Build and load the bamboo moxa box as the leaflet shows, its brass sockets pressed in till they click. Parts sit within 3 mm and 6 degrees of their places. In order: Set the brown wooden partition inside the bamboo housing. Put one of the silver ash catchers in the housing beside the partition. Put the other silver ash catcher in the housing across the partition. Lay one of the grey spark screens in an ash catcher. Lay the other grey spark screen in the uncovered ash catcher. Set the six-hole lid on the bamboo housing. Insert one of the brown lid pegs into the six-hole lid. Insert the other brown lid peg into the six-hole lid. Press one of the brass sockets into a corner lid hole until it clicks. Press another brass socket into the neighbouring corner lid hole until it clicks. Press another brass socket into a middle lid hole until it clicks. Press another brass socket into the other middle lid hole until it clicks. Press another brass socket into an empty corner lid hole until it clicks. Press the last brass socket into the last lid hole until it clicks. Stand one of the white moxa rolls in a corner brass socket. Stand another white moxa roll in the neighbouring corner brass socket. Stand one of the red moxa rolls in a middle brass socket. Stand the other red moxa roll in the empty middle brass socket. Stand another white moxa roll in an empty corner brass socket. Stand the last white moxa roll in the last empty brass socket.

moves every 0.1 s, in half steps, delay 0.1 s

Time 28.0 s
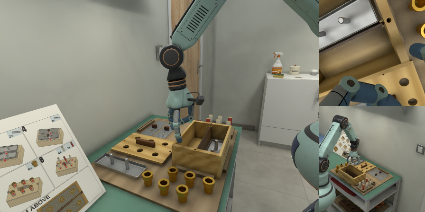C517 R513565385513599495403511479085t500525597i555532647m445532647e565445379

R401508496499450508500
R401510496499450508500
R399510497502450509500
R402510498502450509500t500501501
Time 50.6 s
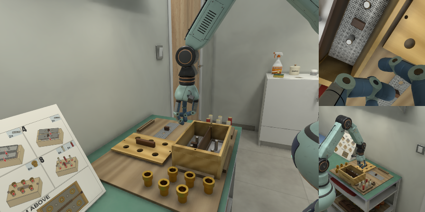C517 R520568416497600501413497549024t500522618i517509647m484509647e575440393

R451516594
R453520592
R453526590502500499500
R454534587
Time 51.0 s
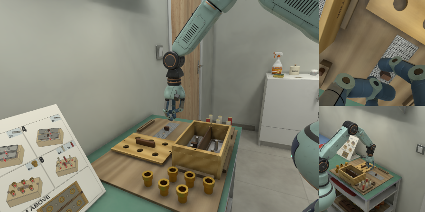C517 R510572437499600499412499548024t500522618i517509647m484509647e568454404

R464546571500500500500
R472556552
R485548529
R493532511
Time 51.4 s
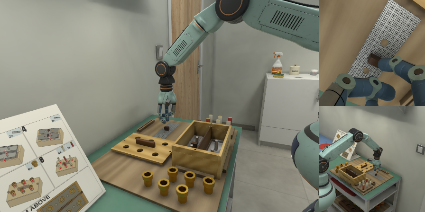C517 R504582449499600499412500548024t500522618i517509647m484509647e563468412

R498514501
hold
hold
Rt500494508i503502500m497502500
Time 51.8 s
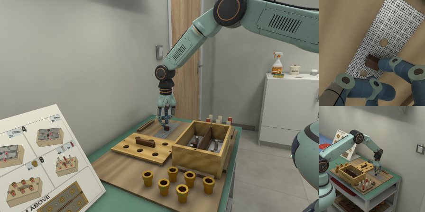C517 R504584449499600499412499548024t500522618i517509647m484509647e562469412

Rt500483519
Rt500488511
Rt500490506
Rt500485510
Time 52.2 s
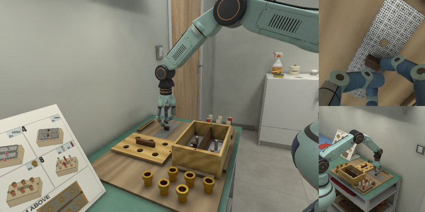C517 R504584449499600499412499548019t500509632i520511647m481511647e562469412

Rt500485510
Rt500490504
Rt500491502
Rt500491502
